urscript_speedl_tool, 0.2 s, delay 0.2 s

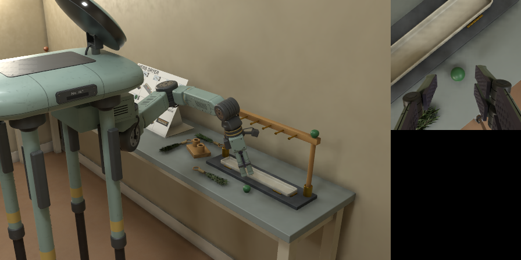R 192 788 1474, 31 95 2, 4 0 -100, 50. Base. Camera 892, 0 40 92, 100 -1 0

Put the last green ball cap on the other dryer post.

speedl(in_tool([-0.020, 0.005, 0.058, 0.00, 0.00, 0.00]), a=5)
rq_move(148)
set_base([0.000, 0.000, 0.00])
